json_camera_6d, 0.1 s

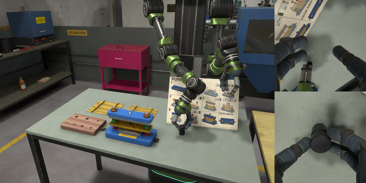R 240 187 1089, 7 91 41, 94 -19 28, 21, tips 0 -20 144, 12 17 146, -12 18 146. L 463 -6 1030, 2 92 40, 25 38 -89, 37, tips 0 27 146, 12 -27 147, -12 -27 147. Base. Camera 1540, -2 -92 -40
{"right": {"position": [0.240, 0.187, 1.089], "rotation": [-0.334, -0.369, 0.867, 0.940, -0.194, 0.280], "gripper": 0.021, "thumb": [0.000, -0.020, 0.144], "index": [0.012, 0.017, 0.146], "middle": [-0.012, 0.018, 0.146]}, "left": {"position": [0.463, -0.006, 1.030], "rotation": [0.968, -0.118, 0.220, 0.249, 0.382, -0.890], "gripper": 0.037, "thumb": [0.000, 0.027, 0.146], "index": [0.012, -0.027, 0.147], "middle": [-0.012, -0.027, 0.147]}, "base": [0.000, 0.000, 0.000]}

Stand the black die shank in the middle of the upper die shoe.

{"right": {"position": [0.237, 0.177, 1.086], "rotation": [-0.334, -0.369, 0.867, 0.940, -0.194, 0.280], "gripper": 0.005, "thumb": [0.000, 0.009, 0.130], "index": [0.012, -0.006, 0.136], "middle": [-0.012, -0.005, 0.136]}, "left": {"position": [0.463, -0.006, 1.030], "rotation": [0.968, -0.119, 0.219, 0.249, 0.381, -0.890], "gripper": 0.037, "thumb": [0.000, 0.028, 0.146], "index": [0.012, -0.027, 0.147], "middle": [-0.012, -0.027, 0.147]}, "base": [0.000, 0.000, 0.000]}
